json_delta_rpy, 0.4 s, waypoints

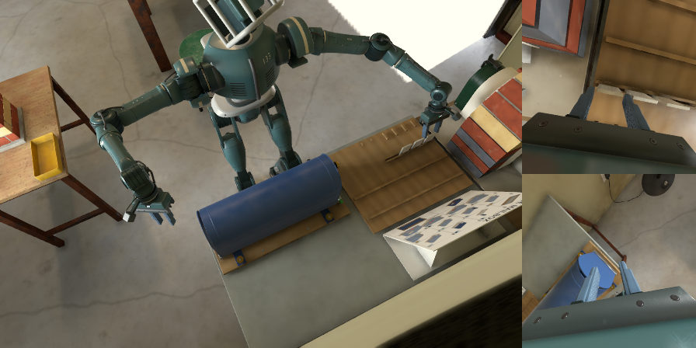R 473 -473 1067, 29 0 -96, -53 -83 -16, 36. L 477 647 821, 24 0 -97, 0 -100 0, 51. Base. Camera 969 -268 2023, -47 13 -87, 41 91 -9

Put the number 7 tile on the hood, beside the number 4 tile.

{"right": {"position": {"x": -0.1, "y": 0.0, "z": 0.0}}, "left": {"position": {"x": 0.0, "y": -0.1, "z": -0.1}, "rotation": {"roll": 0.0, "pitch": -0.2, "yaw": 0.0}, "grip": 0.36}, "base": {"forward": -0.1, "left": 0.1, "turn_left": 0.0}}
